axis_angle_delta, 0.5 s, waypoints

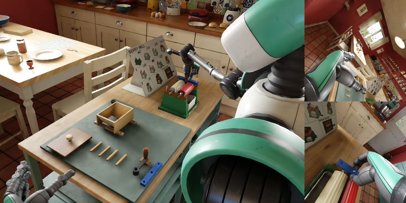R 474 -690 149, -2 1 -100, 1 -100 -1, 17, tips 14 31 124, 23 62 125, 6 63 125, -10 43 56, -22 42 51. L 410 279 322, 31 -95 8, -95 -30 12, 96, tips 15 12 123, 21 -106 124, 4 -106 125, -13 -107 122, -28 -104 102. Base. Camera 38 479 738, 42 -74 -52, -85 -52 5

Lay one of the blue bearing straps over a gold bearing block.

right position: 0.0 0.0 -1.3; gripper: 0.2; thumb: 0.1 1.9 -0.6; index: -0.1 -0.8 -0.2; middle: 0.0 -0.9 -0.4; ring: 0.0 0.0 0.0; little: 0.0 0.0 0.0
left position: 0.0 0.0 0.0
base: 0.0 0.0 0.0
